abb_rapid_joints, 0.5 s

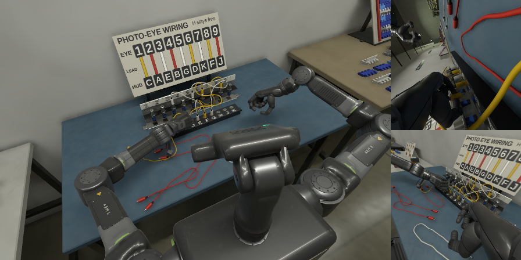R joints 92 83 -77 98 123 -68 -6, 434 -350 162, -22 42 -88, 89 46 0, 9, tips 17 30 107, 18 64 107, 7 44 74, -10 40 66, -21 39 60. L joints 86 20 -97 80 39 -9 -27, 647 -80 69, 88 -24 -41, 25 97 -4, 1, tips 18 -35 105, 19 -57 107, 6 -45 62, -10 -43 56, -22 -42 51. Torso joints 243. Base. Camera -62 128 785, 63 -24 -74, -41 -91 -6
T_ROB_R: MoveAbsJ [92.4,82.9,-76.7,97.8,123.1,-68.5,-5.9], vmax, fine, tool0;
T_ROB_R: g_MoveTo 9.1;
T_ROB_R: Set_thumb [17.3,29.9,106.6];
T_ROB_R: Set_index [17.6,64.4,107.4];
T_ROB_R: Set_middle [6.6,43.5,74.1];
T_ROB_R: Set_ring [-9.9,40.1,65.9];
T_ROB_R: Set_little [-21.0,39.2,59.8];
T_ROB_L: MoveAbsJ [86.2,20.3,-97.0,80.3,38.9,-9.2,-27.0], vmax, fine, tool0;
T_ROB_L: g_MoveTo 1.3;
T_ROB_L: Set_thumb [17.6,-34.8,105.4];
T_ROB_L: Set_index [18.6,-56.8,107.1];
T_ROB_L: Set_middle [6.4,-45.4,62.1];
T_ROB_L: Set_ring [-10.3,-42.8,55.5];
T_ROB_L: Set_little [-21.9,-41.8,50.5];
Set_torso [243.1];
Set_base [0.0,0.0,0.0];

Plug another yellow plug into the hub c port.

T_ROB_R: g_MoveTo 9.2;
T_ROB_R: Set_thumb [17.2,28.9,106.2];
T_ROB_R: Set_index [17.6,64.6,107.3];
T_ROB_R: Set_middle [6.6,43.7,73.7];
T_ROB_R: Set_ring [-10.0,40.2,65.8];
T_ROB_R: Set_little [-21.6,39.1,60.1];
T_ROB_L: MoveAbsJ [86.3,19.9,-97.5,79.2,39.2,-8.4,-27.0], vmax, fine, tool0;
T_ROB_L: g_MoveTo 0.0;
T_ROB_L: Set_thumb [18.7,-43.8,101.4];
T_ROB_L: Set_index [20.6,-46.8,103.1];
T_ROB_L: Set_middle [6.4,-45.4,62.0];
T_ROB_L: Set_ring [-10.6,-43.1,55.4];
T_ROB_L: Set_little [-21.2,-41.0,51.2];
Set_base [0.0,-0.2,0.0];
